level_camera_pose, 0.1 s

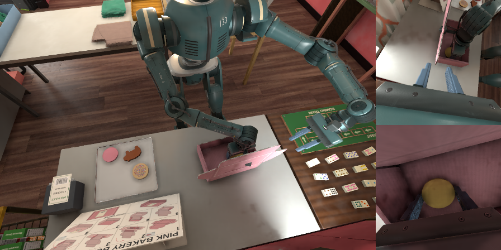R 225 813 297, 0 100 0, -96 0 -28, 74. L 400 610 265, -62 76 -18, -28 1 96, 35. Base. Camera 831, -1 87 49, 100 1 0
R556703324500600500404500472074 L600653316438576482472501596035 B500500500

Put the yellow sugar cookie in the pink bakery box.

R556703324500600500404500472089
